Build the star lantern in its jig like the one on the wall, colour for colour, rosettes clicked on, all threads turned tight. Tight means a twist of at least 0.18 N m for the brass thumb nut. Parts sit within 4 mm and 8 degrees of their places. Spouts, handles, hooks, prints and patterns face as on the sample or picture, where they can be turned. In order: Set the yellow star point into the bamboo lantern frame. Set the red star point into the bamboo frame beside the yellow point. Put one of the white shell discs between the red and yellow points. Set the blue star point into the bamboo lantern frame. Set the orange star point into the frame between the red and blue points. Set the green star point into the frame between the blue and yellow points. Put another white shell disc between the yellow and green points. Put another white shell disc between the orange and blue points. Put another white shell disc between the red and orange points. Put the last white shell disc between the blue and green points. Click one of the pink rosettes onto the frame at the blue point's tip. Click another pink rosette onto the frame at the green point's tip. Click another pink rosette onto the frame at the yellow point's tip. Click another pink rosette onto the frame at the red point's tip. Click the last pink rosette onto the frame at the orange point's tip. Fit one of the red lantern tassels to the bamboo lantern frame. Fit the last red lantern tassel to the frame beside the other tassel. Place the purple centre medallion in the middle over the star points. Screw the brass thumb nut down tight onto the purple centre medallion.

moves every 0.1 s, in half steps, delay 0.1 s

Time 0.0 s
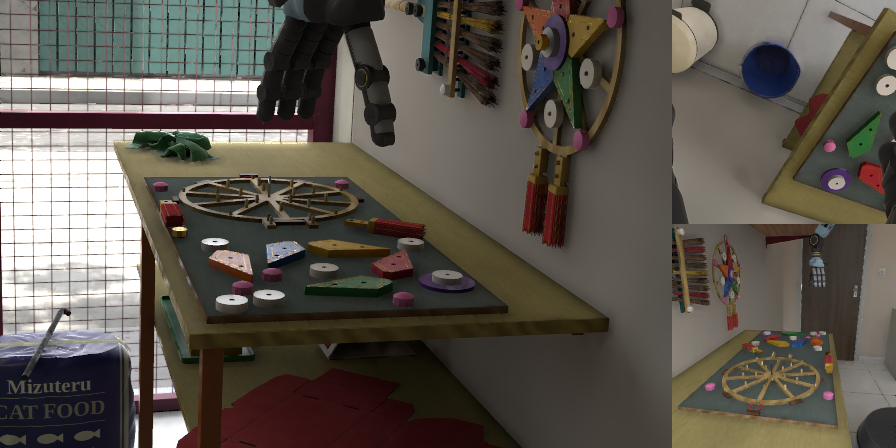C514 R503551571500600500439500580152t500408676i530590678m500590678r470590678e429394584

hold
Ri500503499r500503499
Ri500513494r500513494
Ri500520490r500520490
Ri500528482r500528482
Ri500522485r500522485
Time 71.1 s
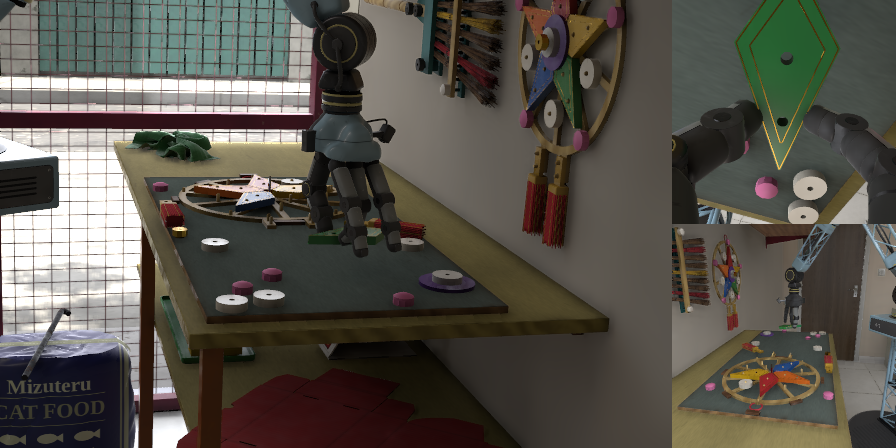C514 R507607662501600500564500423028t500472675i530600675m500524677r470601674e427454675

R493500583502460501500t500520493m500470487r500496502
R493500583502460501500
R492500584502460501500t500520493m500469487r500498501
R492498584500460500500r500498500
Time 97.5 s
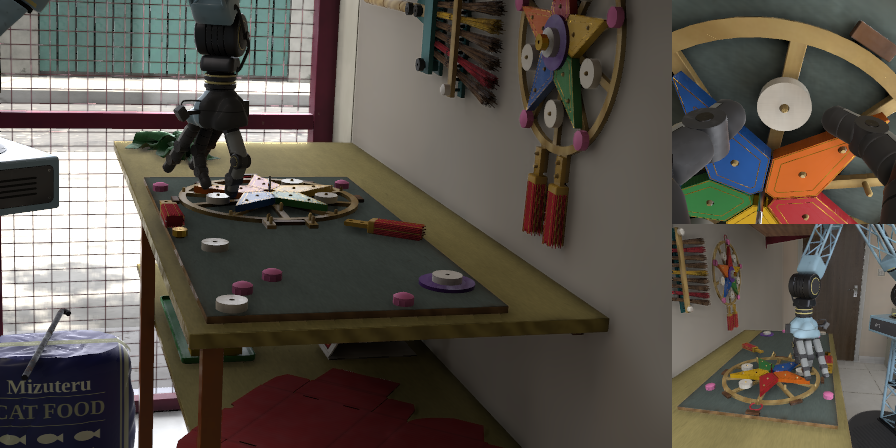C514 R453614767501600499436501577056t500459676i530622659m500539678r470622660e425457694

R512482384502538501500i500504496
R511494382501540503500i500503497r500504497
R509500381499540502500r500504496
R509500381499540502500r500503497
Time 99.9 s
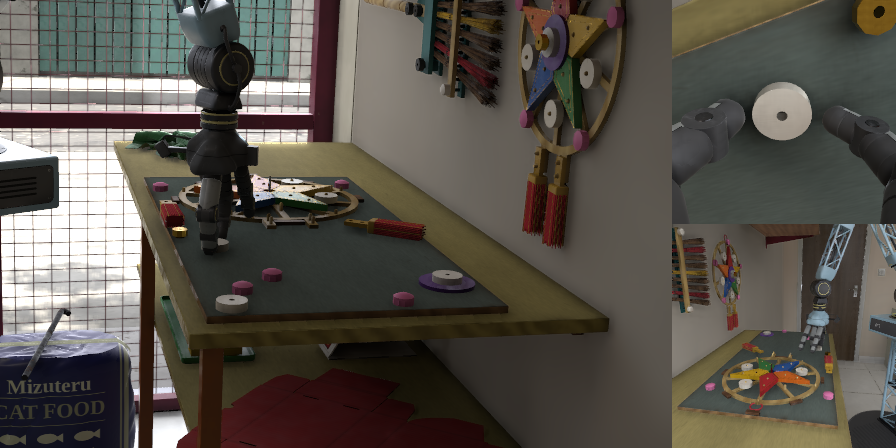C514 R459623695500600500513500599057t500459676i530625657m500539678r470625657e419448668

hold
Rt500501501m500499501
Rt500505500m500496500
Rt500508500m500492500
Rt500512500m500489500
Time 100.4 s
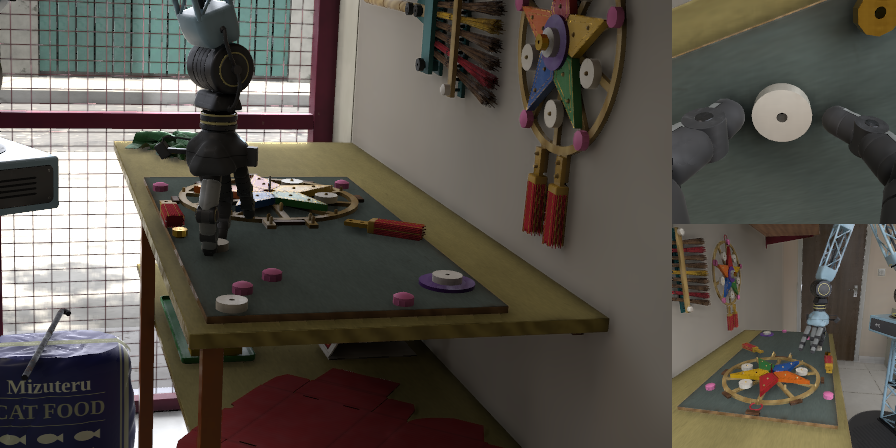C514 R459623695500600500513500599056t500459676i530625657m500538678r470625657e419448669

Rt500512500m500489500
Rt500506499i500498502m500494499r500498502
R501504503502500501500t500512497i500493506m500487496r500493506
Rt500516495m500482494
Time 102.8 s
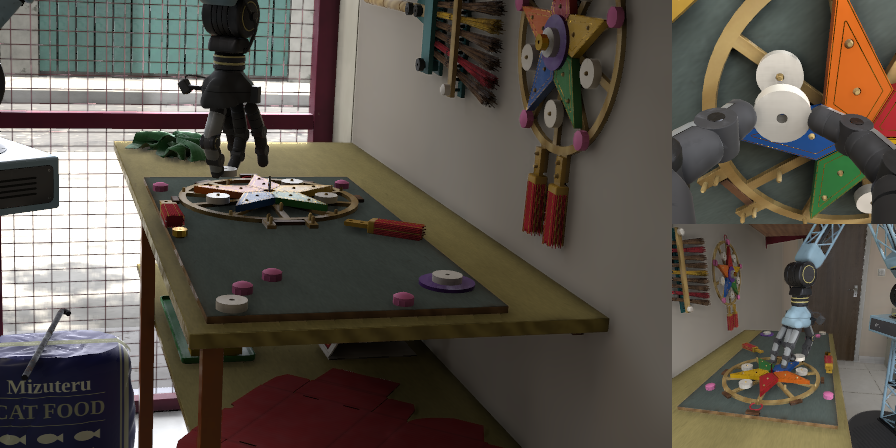C514 R456607776499600500542500591036t500468676i530598675m500527677r470595676e418457706

R495504610501510498500
R495508601501510498500
R497516589502508501500
R499528559503506499500
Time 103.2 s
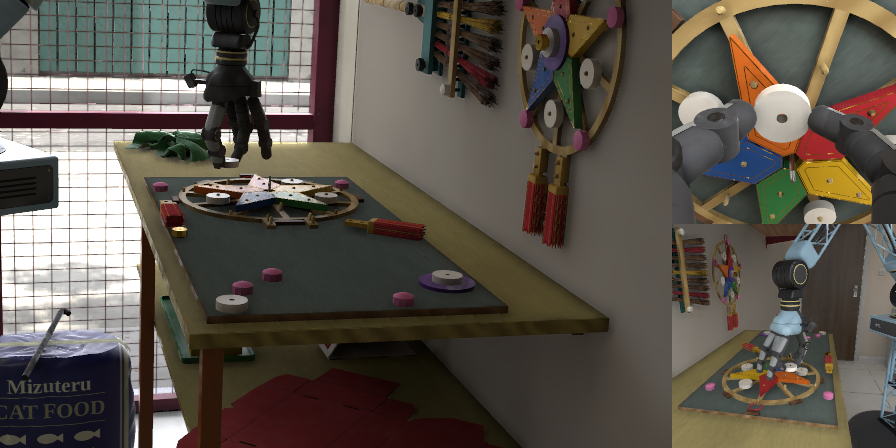C514 R455609797500600500549500587036t500468676i530598675m500527677r470595676e420465719

R501534527
R499526506
R500510500
hold
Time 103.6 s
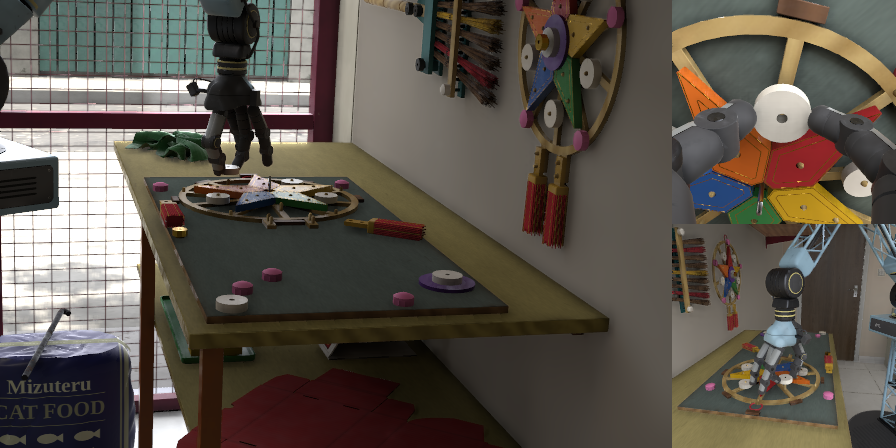C514 R455614803500600500550500586036t500468676i530598675m500527677r470595676e421468723

hold
hold
R500506500
R500512500
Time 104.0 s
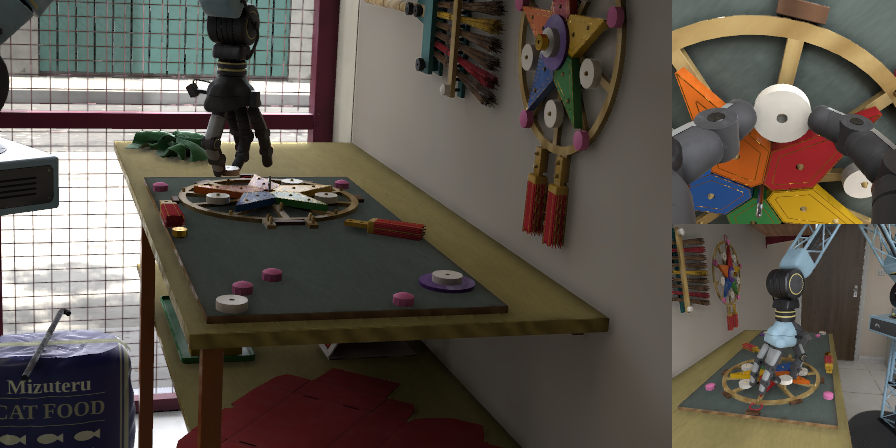C514 R455614803500600501550499587036t500468676i530598675m500527677r470595676e421468723

R500514500
R500512500
R500514500
R500516500
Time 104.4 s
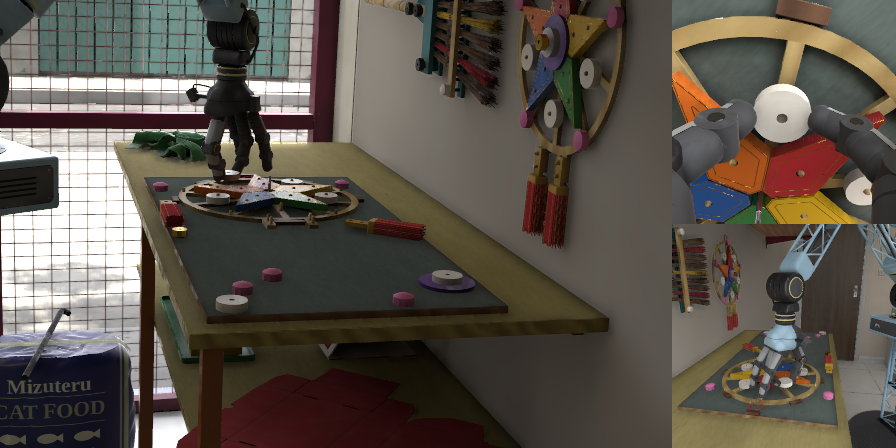C514 R455617803500600501550499587036t500468676i530598675m500527677r470595676e422469724

R500520500
R500518500
R500514500
hold
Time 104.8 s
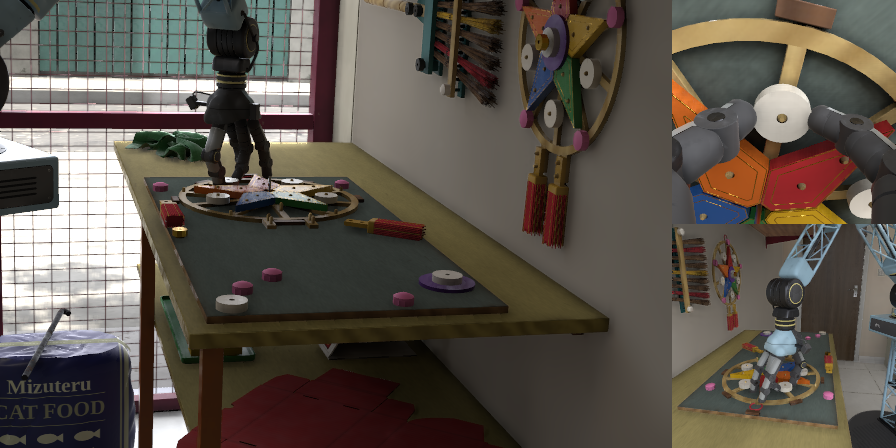C514 R455621803500600501550499587036t500468676i530598675m500527677r470595676e423471726

hold
hold
Rt500509498m500486496
Rt500503499m500495499
Rt500499500m500501500
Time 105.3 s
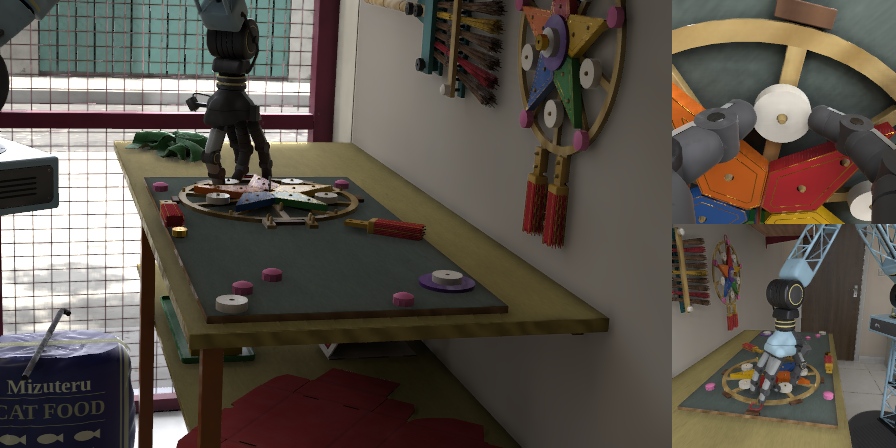C514 R455621803500600501550499587037t500467676i530598675m500528677r470595676e423471726

R500500500498500499500
Rt500499500
Rt500499500m500501500
Rt500497500m500503500
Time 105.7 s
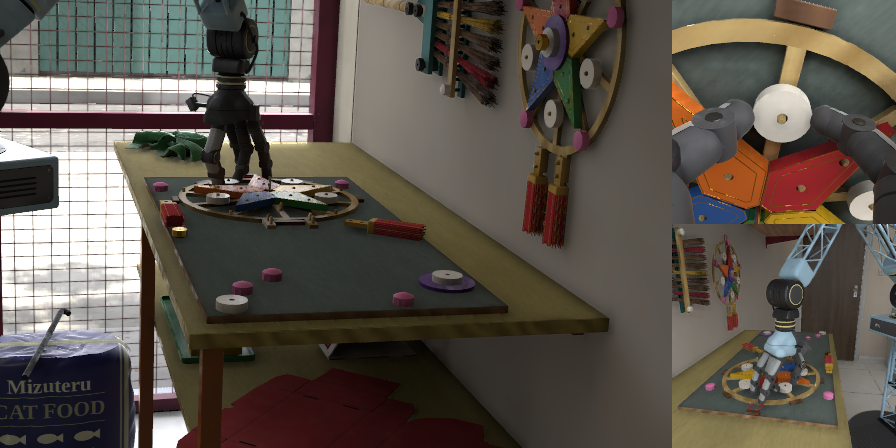C514 R455621803501600500550500587040t500466676i530598675m500529678r470595676e422471726

Rt500494500i500509495m500507500r500510495
Ri500515491m500507500r500519489
Rt500497500i500519487m500505500r500520488
R501496498i500517488r500519487
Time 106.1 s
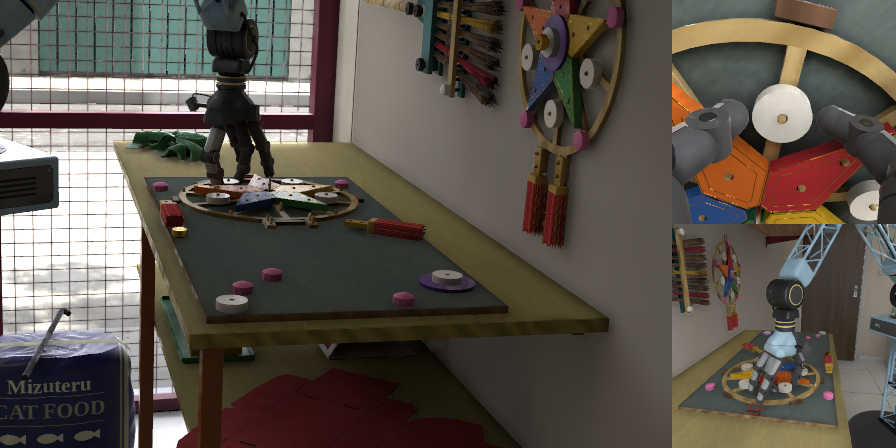C514 R455621803501600500550500587052t500461676i530611668m500536678r470610668e422471726

R501476498t500498500i500512491m500503500
R502454492i500508494r500508493
R502442461r500505496
R507446424500502500500i500502498e488448431
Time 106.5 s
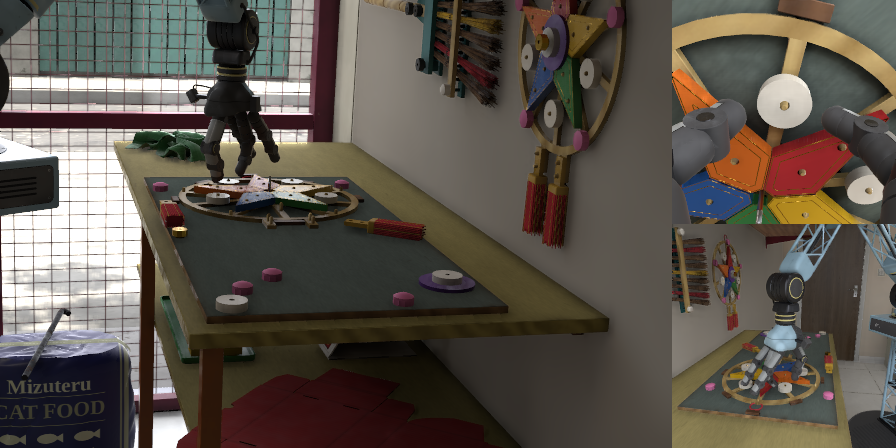C514 R455614800501600500550500587056t500460676i530623658m500539678r470623658e420467722

R511464395500504500500
R512482384500504500500
R511496382499504502500
R511498382499504502500
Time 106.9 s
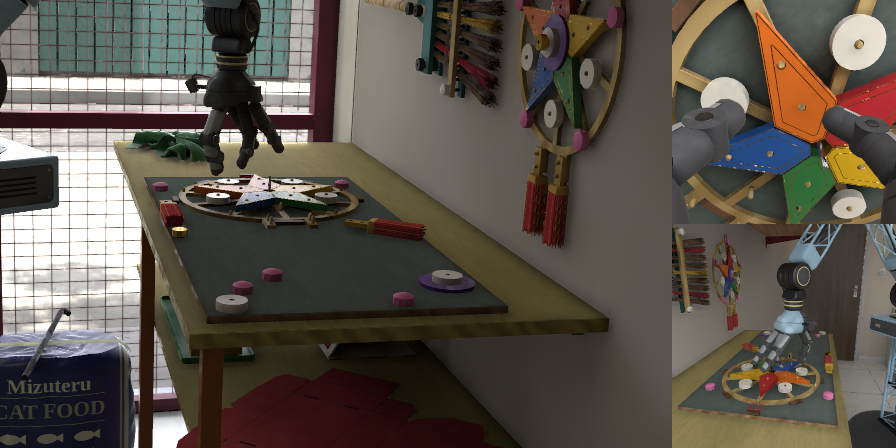C514 R457609778501600501552499585056t500459676i530624657m500539678r470625657e418457707

R511500380499506502500
R511500380
R511500380499504502500
R511500380500506500500
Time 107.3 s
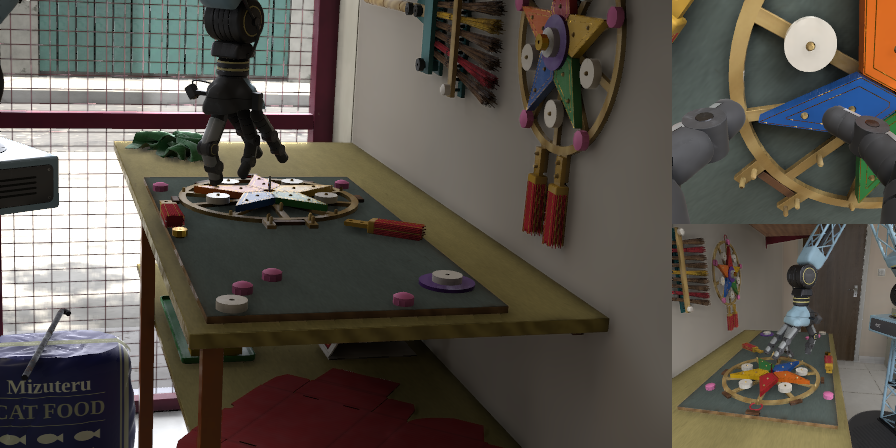C514 R459609754500600501555499584056t500459676i530624657m500539678r470625657e415451694

R511500380498506499500
R511498382497504501500
R511498380497504501500
R511500380499506502500
